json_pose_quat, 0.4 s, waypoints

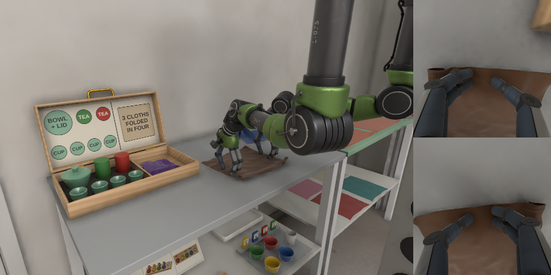R 466 -114 868, -2 0 -100, -100 -2 2, 33, tips 0 -25 145, 12 25 147, -12 25 147. L 458 110 868, -2 0 -100, 100 5 -3, 33, tips 0 25 145, 12 -25 147, -12 -25 147. Base. Camera -192 709 1290, 75 -58 -32, -61 -79 -1
{"right": {"position": [0.466, -0.114, 0.868], "rotation": [0.006, 0.714, -0.700, -0.006], "gripper": 0.033, "thumb": [0.000, -0.025, 0.145], "index": [0.012, 0.025, 0.147], "middle": [-0.012, 0.025, 0.147]}, "left": {"position": [0.458, 0.110, 0.868], "rotation": [0.009, -0.690, -0.724, 0.009], "gripper": 0.033, "thumb": [0.000, 0.025, 0.145], "index": [0.012, -0.025, 0.147], "middle": [-0.012, -0.025, 0.147]}, "base": [0.000, 0.000, 0.000]}

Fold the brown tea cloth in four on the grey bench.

{"right": {"position": [0.466, -0.114, 0.865], "rotation": [0.008, 0.715, -0.699, -0.008], "gripper": 0.024, "thumb": [0.000, -0.020, 0.145], "index": [0.012, 0.020, 0.147], "middle": [-0.012, 0.020, 0.147]}, "left": {"position": [0.458, 0.110, 0.865], "rotation": [0.010, -0.690, -0.724, 0.011], "gripper": 0.024, "thumb": [0.000, 0.021, 0.146], "index": [0.012, -0.019, 0.147], "middle": [-0.012, -0.019, 0.147]}}
